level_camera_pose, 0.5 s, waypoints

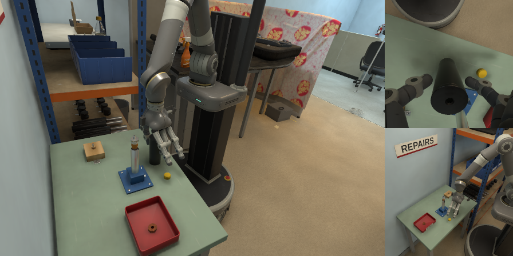R -85 557 729, 3 100 -3, 70 -4 -72, 62, tips 0 -44 168, 30 124 157, 0 42 171, -30 124 157. Camera 639, 6 53 85, 99 -12 0
R479639432503600497570496428062t500500500i500500500m500500500r500500500

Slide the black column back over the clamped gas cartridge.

R479639432503600497570496428030t500512491m500487490r500500501
